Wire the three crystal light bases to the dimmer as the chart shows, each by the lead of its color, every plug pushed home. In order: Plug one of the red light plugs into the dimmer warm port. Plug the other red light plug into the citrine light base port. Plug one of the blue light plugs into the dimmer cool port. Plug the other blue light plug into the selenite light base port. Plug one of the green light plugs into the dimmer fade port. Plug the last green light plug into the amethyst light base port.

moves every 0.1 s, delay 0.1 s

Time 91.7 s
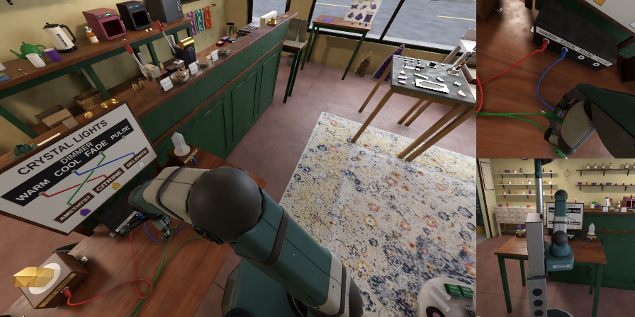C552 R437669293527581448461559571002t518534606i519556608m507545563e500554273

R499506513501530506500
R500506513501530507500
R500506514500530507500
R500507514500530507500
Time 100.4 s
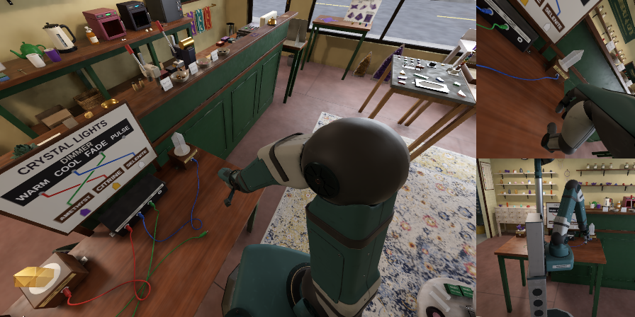C552 R495663345511597521429493570014t518526606i517568608m506544574e535538278

R524501511512490489500
R515501506507494493500
hold
hold
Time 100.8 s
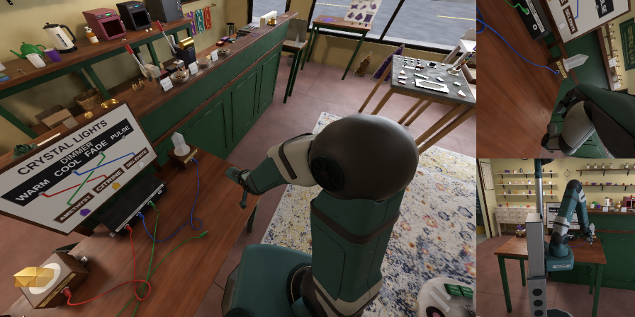C552 R503662349519591536420493560014t518526606i517568608m506544574e537538279

R501501501
hold
R500501500
B498500500
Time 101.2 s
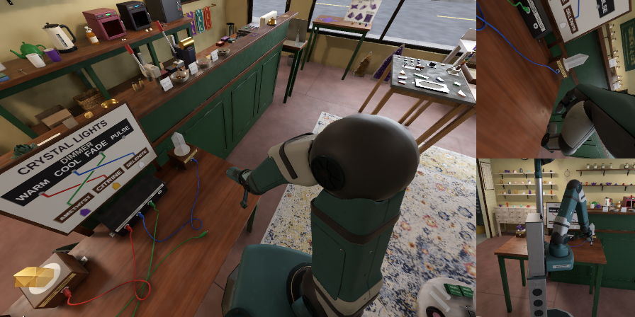C552 R504662349520591536420493560014t518526606i517568608m506544574e537538279

B492500500
B484500499
B475500499
B467500498
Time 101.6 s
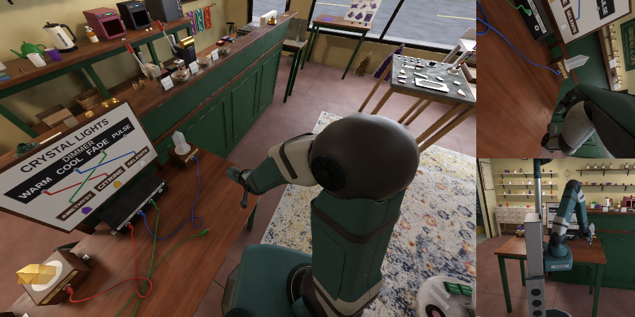C552 R503662349519591536420493560014t518526606i517568608m506544574e537538277

B459500497
B452500497
B446500498
B441500497
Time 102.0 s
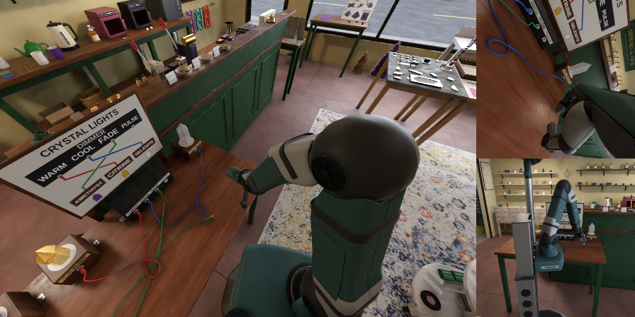C552 R503662349519591536420493560014t518526606i517568608m506544574e536538276

B437500496
B434500496
B432500495
B431500494
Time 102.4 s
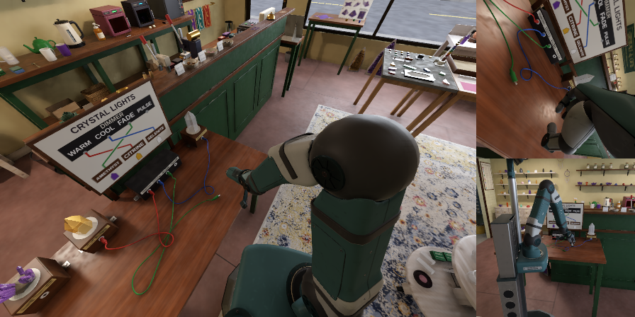C552 R503662349519591536420493560014t518526606i517568608m506544574e536538275

B431501494
B432501495
B434500497
B438500498
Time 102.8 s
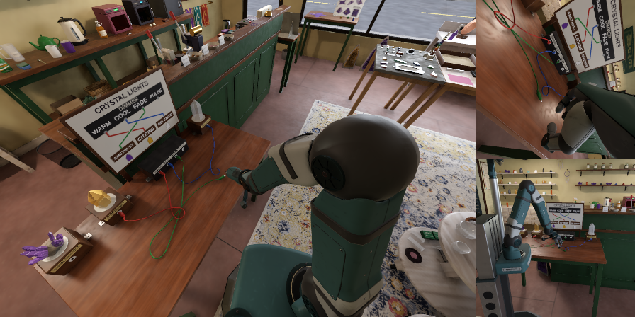C552 R503662349519591536420493560014t518526606i517568608m506544574e536538276

B442500496
B447500496
B454500496
B461500497
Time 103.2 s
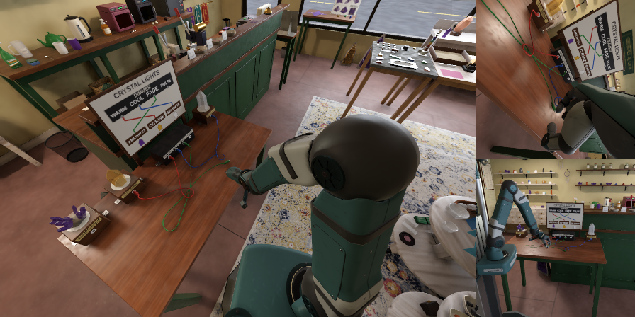C552 R503662350520591536420493560014t518526606i517568608m506544574e537538277

B468500498
B476500498
B484500499
B493500500
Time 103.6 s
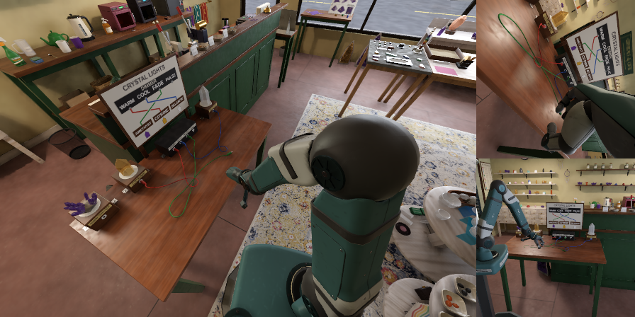C552 R504662350520591536420493560014t518526606i517568608m506544574e537538279

B499500504
B502500511
B504500519
B505500528
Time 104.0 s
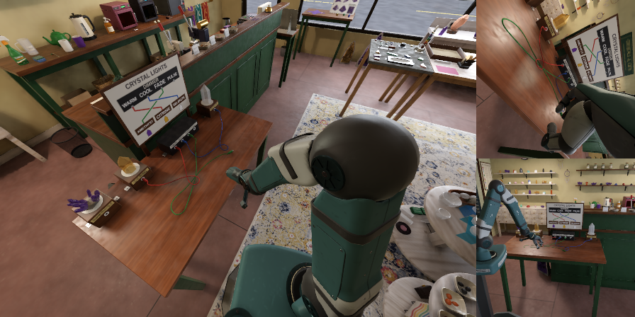C552 R503662349519591536420493560014t518526606i517568608m506544574e537538279

B506500536
R499501500 B507501543
B509501550
B510501556
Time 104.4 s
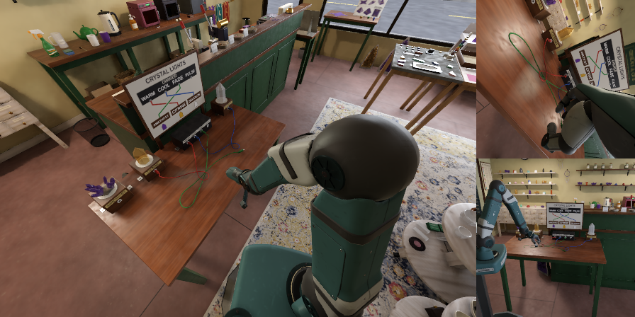C552 R503662349519591536420493560014t518526606i517568608m506544574e536538279

B511501561
B511501566
B512501571
B513501576
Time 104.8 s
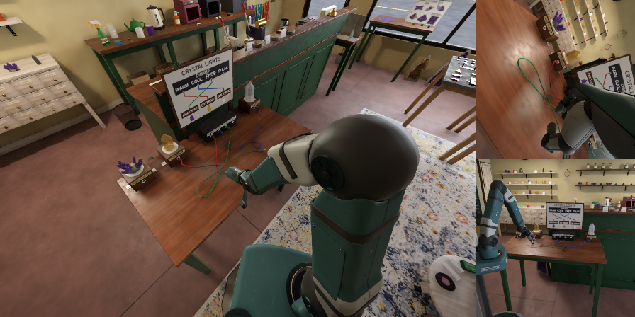C552 R503662349519591536420493560014t518526606i517568608m506544574e536538279

B514501578
R499501499 B514501580
B514501581
B514501582
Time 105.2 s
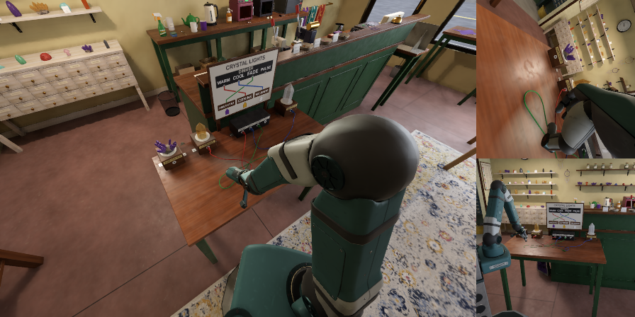C552 R503662349519591536420493560014t518526606i517568608m506544574e536538279

B514501581
B514501579
R500501500 B513501577
B512501574
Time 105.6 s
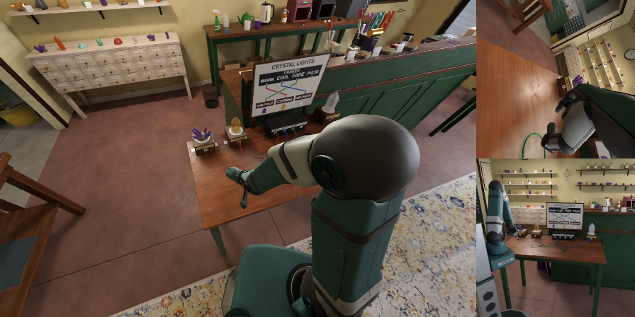C552 R503662349519591536420493560014t518526606i517568608m506544574e536538279

B512501570
B512501565
B510501559
B509501553
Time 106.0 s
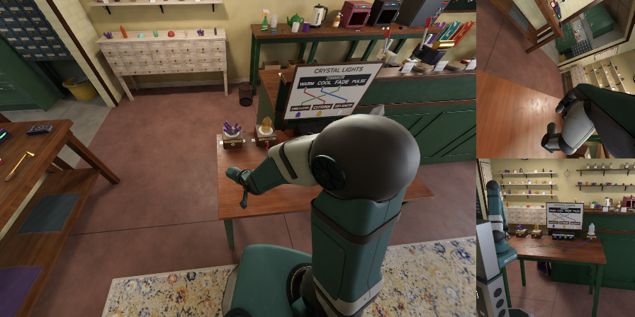C552 R503662349519591536420493560014t518526606i517568608m506544574e536538279

R500501499 B508501546
B507501539
B505501531
R500501500 B504501524
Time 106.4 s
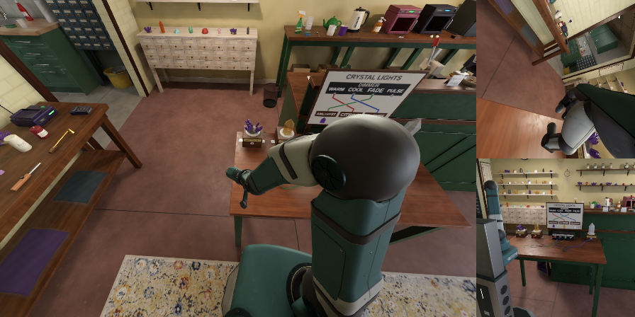C552 R503662349519591536420493560014t518526606i517568608m506544574e537538279

R501501500 B503501515
B501501507
hold
hold
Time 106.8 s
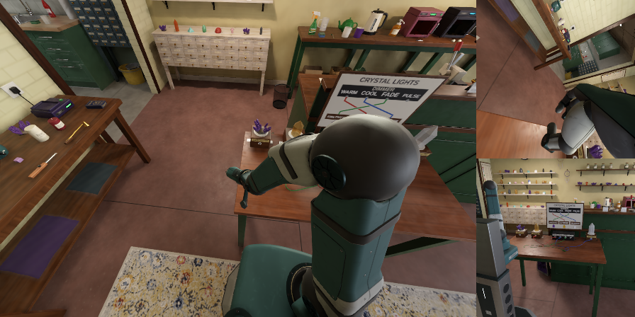C552 R503662349519591536420493560014t518526606i517568608m506544574e537538279

R500501500
hold
hold
R514502502500503500500 B500500500
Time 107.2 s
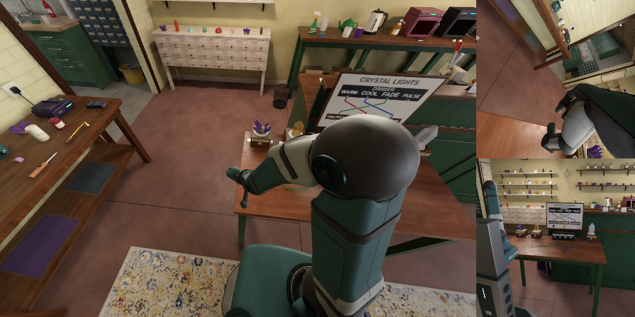C552 R503662349519591536420493560014t518526606i517568608m506544574e537538279

R529503504500507500500
R540503505500510500500
R547503506500512500500
R552504507500514500500
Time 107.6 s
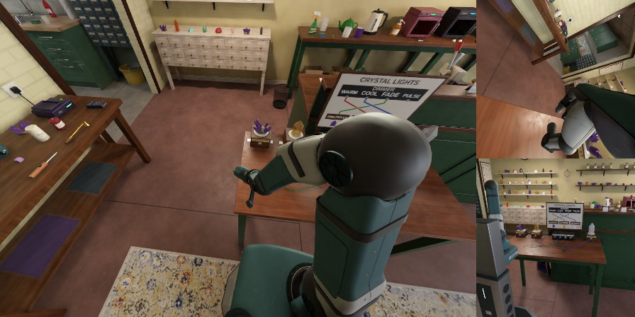C552 R516663351523591534428493569014t518527606i517568608m506544574e542538280

R554504508500514500500
R555504508500514499500
R555504508500514499500
R556503508500515500500
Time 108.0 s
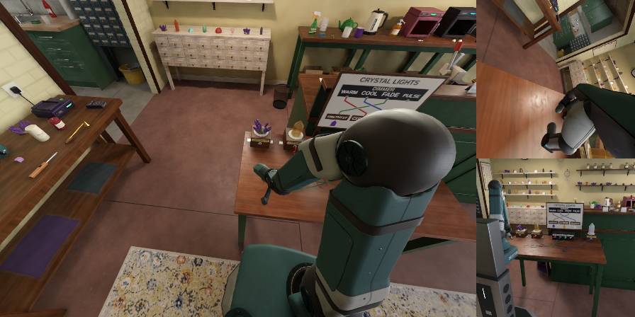C552 R541664354530591527446493584014t518527606i517568608m506544574e548538282

R557503508500515500500
R557504507500514499500
R556504507500514499500
R556504507501514499500
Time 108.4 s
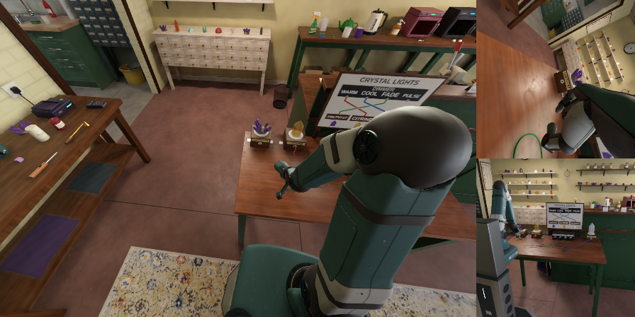C552 R561665357535592521462493592014t518527606i517568608m506544574e556539284

R557504506500513499500
R557503504500513499500
R557504501500513500500
R556504497500513500500
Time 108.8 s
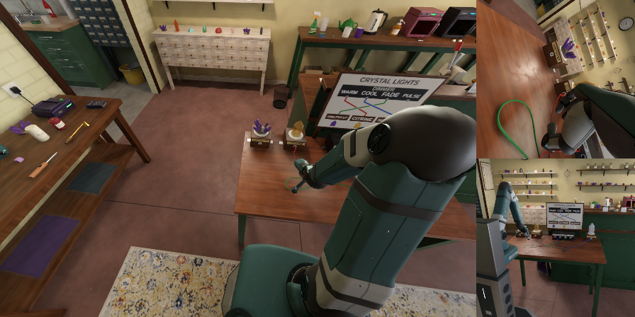C552 R588667359538592512484493598014t518527606i517568608m506544574e564541287

R556504493500513499500
R555504488500513499500
R554503484500513499500
R553504482500513499500
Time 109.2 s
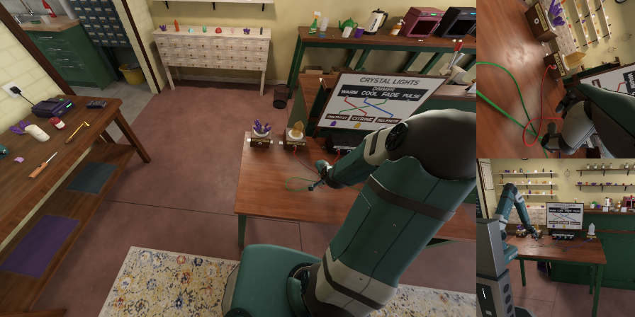C552 R607668355540592506501493600014t518527606i517568608m506544574e573543287

R553504482500512499500
R553504482500512499500
R553504482500512499500
R553504482500512500500
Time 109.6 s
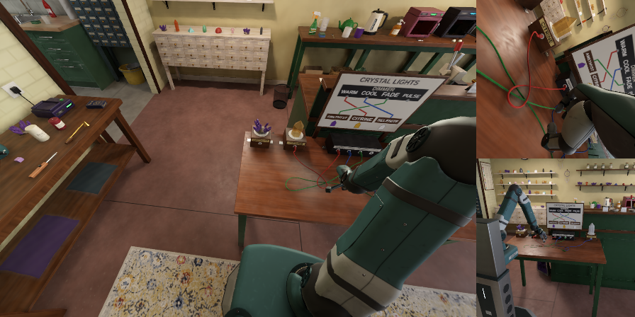C552 R629669348540591499519493598014t518527606i517568608m506544574e582546286

R553504482500511500500
R552503482500510499500
R550504482500510499500
R545504483500509499500
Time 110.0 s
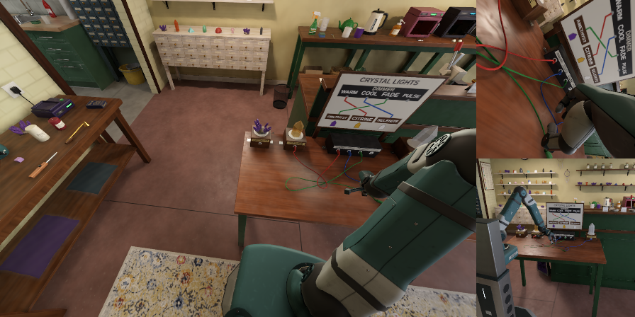C552 R651671341540591492534493594014t518527606i517568608m506544574e592550284

R539503486500507500500
R531502489500506500500
R523502491500504499500
R513502494
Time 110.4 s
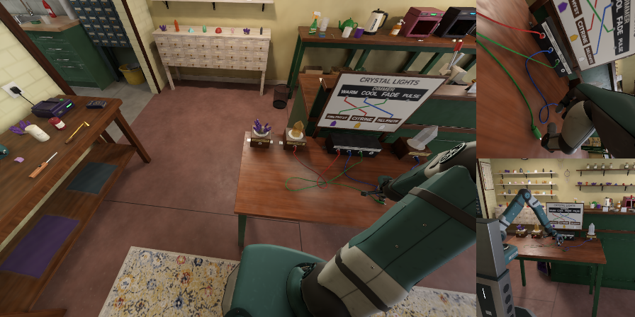C552 R666671336538592488544493590014t518527606i517568608m506544574e597553283

hold
hold
hold
R502511499499500501500
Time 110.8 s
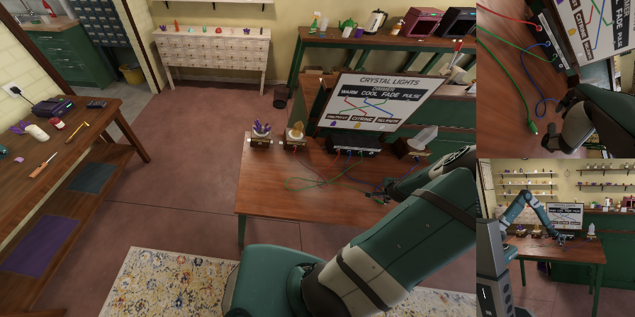C552 R668672335539591488544493589014t518527606i517568608m506544574e598553283

R503521498498499501500
R504527497497499501500
R504527497497499501500
R503524498498500502500
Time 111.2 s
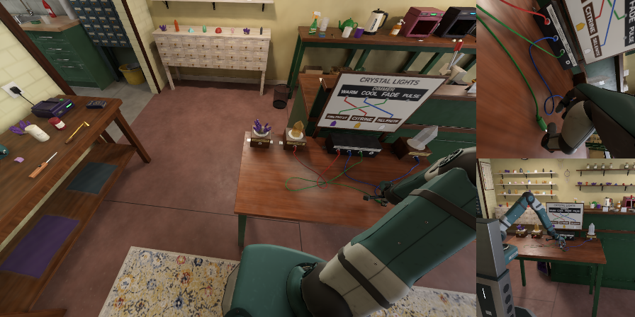C552 R670682333538591484544497590014t518527606i517568608m506544574e603559286

R503520499498500502500
R502515499
R501511499
hold
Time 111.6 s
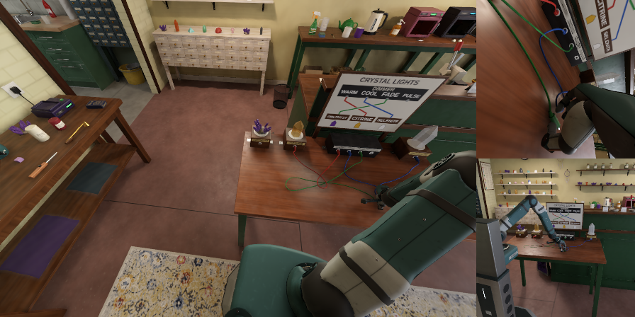C552 R671688333536592483544500590014t518527606i517568608m506544574e607564288

hold
hold
R500502500
R500503500
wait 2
Rt500504500i501495500
hold
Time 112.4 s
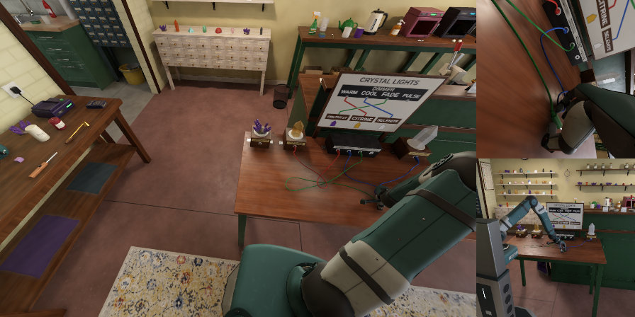C552 R671689333536592483544500590013t518527606i517567607m506544574e607564288

hold
Rt500502500i500495500
Rt500502500
Rt500502500i500496501
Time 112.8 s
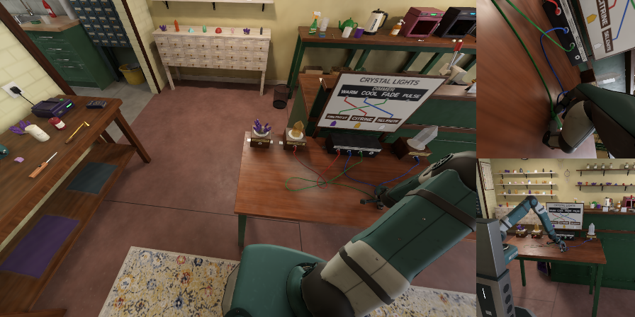C552 R671689333536592483544500590007t518531606i518561607m506544574e607564288

Rt500503500i500496501
Rt500503500i500496500
Rt500503500i501495500
Rt500499500i500499500
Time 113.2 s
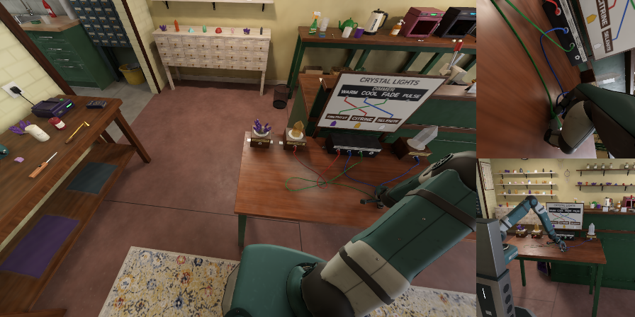C552 R671688333536592483544500590003t517534607i518559608m506544574e607564288

Rt501502498i501497498
Rt501506497i501494497m500500497
R500503499t501508496i502492496
Rm500500497
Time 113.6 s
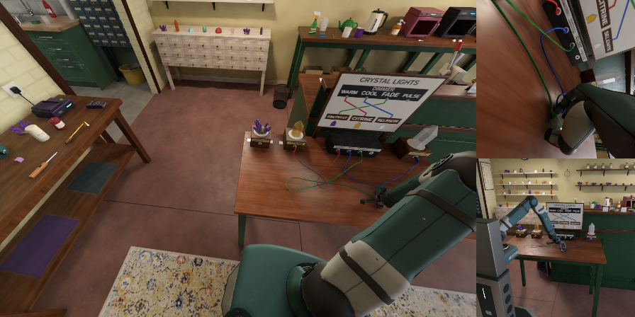C552 R671689333536592483544500590002t518534606i519558607m506544572e607564288

Rm500500497
Rm500500497
Ri500492497m501500497
Rm501500497
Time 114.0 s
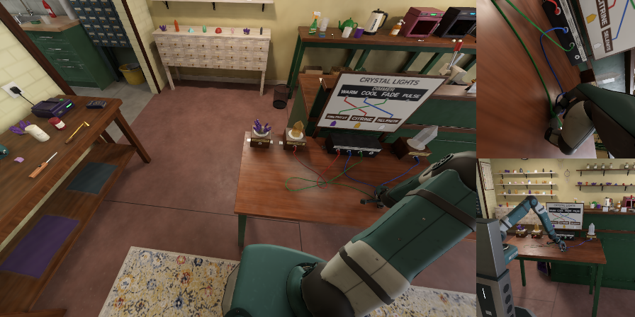C552 R671689333536592483544499590001t518535606i519558607m506544568e607564288

hold
Rt501508497m500500497
hold
R500498499
R500490499m500501498
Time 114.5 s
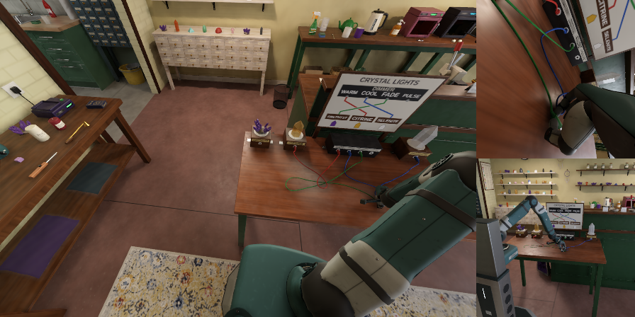C552 R671688333536592483544500590001t518534606i518557608m507544565e607564288

R496481501499499500500t500507497
R486476504498496500500t500504498i501495498
R473479509496492500500i501496498
R461488513494487500500m500500501
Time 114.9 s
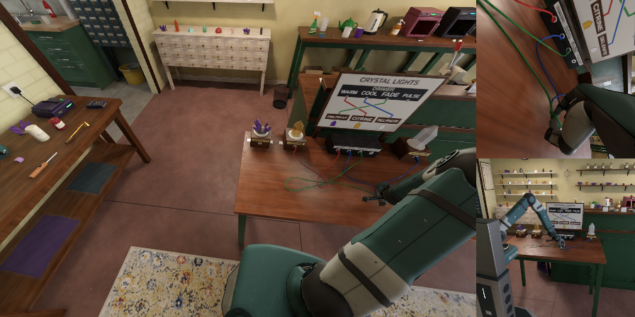C552 R666680334537591483540502592002t518534606i518557608m507545563e600556286

R454495516493484500500i501495498
R452499517493484500500t501505497i501494497m499500500
R451500517493483500500t501506497m500500499
R450501517493482500500t500507497i501493496
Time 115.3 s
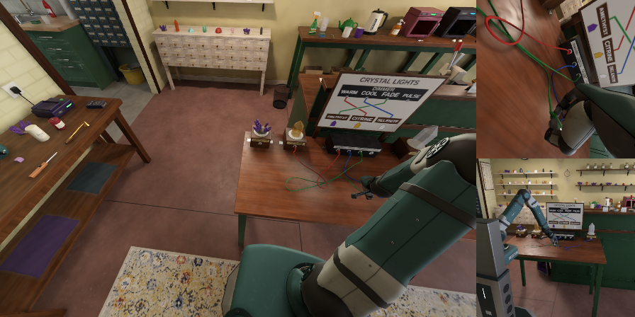C552 R647677340542589482517511598002t518534606i519557608m506545564e590551288

R450501517493482499500t500508496i501492496
R450501517493482499500
R449500518494481499500
R449500518494481499500
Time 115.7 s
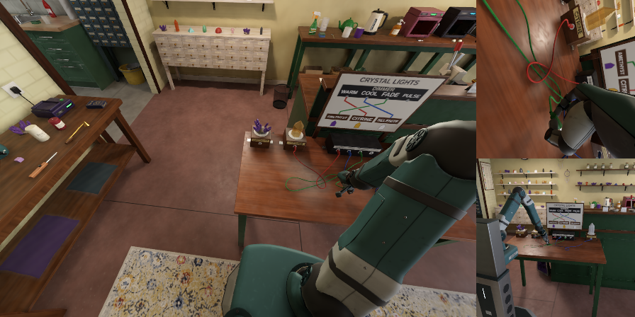C552 R626677347548586486490522597002t518534606i518557608m507545563e580548291

R449500517494481499500
R449501517494480499500
R449501517494480498500
R448501517494480498500
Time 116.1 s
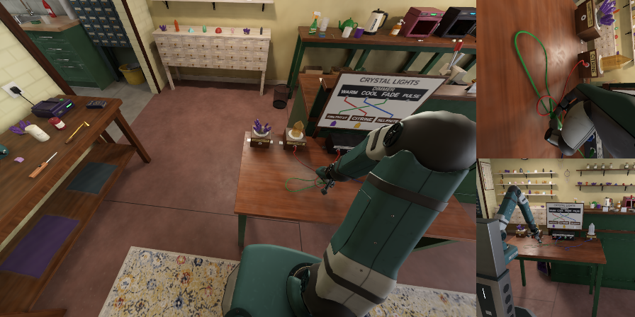C552 R605676354554584493463531587002t517534606i518557608m507545563e571547294

R448500516494480498500
R448500516495479498500
R449500517495479497500
R449500517495480498500
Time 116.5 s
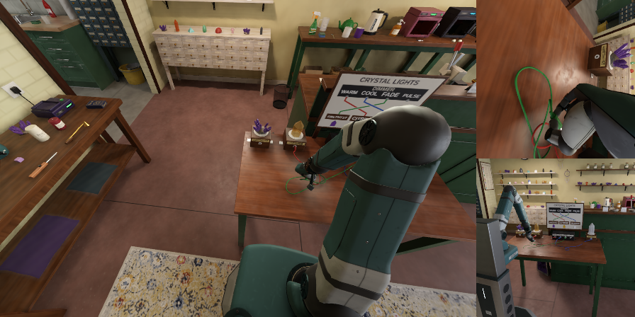C552 R584676361558581504439540569002t517534606i518557608m507545563e562547297

R448500516495480498500
R448501516495480497500
R449501515496480497500
R449500515496481497500
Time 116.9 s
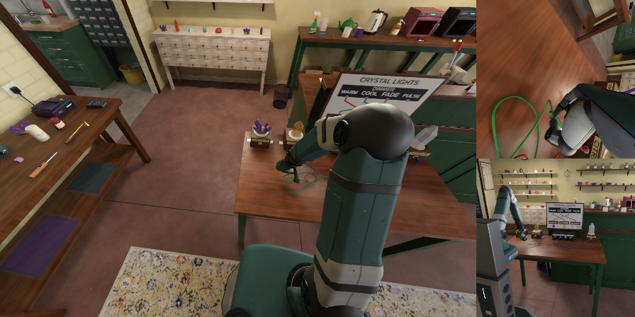C552 R563675369559580515424547544002t517534606i518557608m507545563e553548300

R450500515496481497500
R451501514496482497500
R455500513497484497500
R460500511497486498500
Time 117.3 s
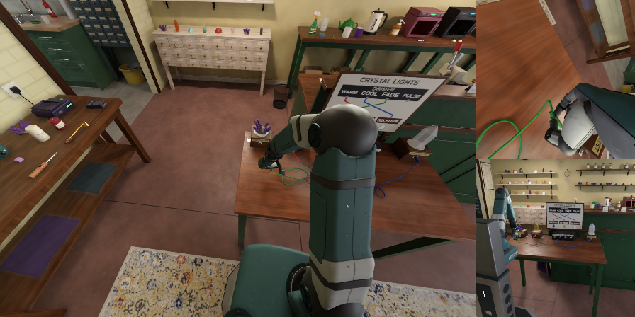C552 R542675375556578527417553518002t517534606i518557608m507545563e543552303

R467500509498488498500
R475501507498491498500
R483501505499494499500
R492501502t501506498i501494497
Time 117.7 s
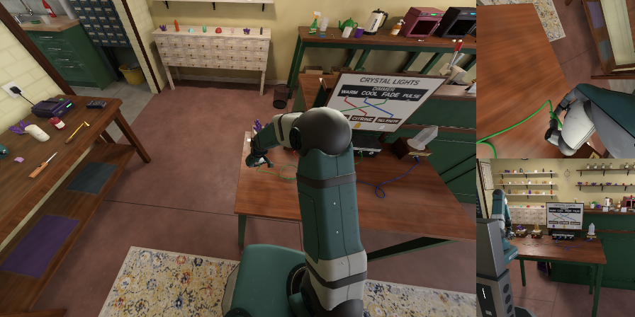C552 R529674380554577534417556502002t517534606i518557608m507545563e538554305

Rt501504499i501496498
Rm500500501
hold
R501503506
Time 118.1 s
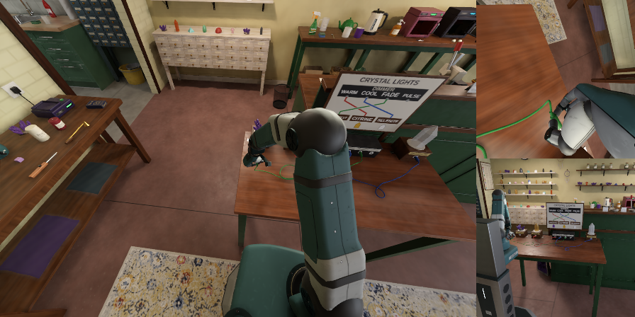C552 R528674380553577534417556502002t518534607i519557608m507545563e538554305

R504505517
R507507529499501499500
R509509537498502499500
R509509540t501505498i501495497
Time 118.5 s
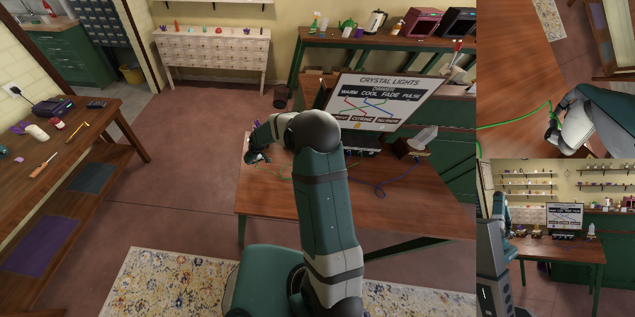C552 R530676389554577532418557502002t518534607i519557608m507545564e539562313

R509509539499501499500t501506497i501494496
R508508535t501507497i501493496m500500499
R506506530500501500500t501508496
R505503524t501509496i502492496
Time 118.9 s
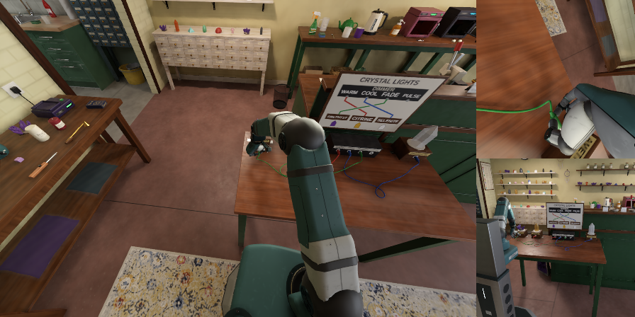C552 R534680406556577529419558502002t518534607i518557608m507545563e540574321

R504501519
R502501512
Rt500507497i500493496
R500501501501500500500t501506497i500494496
